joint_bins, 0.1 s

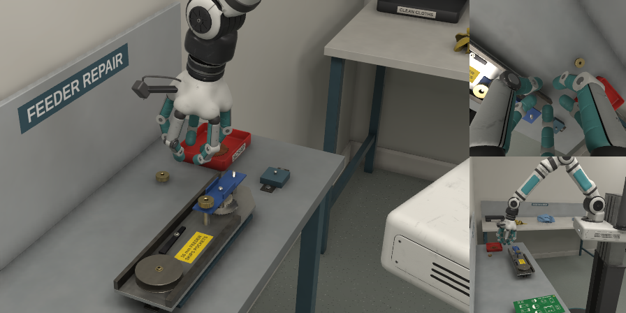R joints -9 34 107 0 27 90, 623 88 121, 21 3 -98, 15 -99 0, 35, tips 0 -26 146, 25 -8 147, 16 21 146, -15 21 146, -24 -8 147. Torso joints 816. Base. Camera -178 808 725, 60 -62 -50, -71 -70 2

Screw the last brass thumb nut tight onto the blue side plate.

130 131 125 126 123 94 57 128 128 128 128 128 128 128 128 128 128 128 128 128 128 128 128 128 128 128
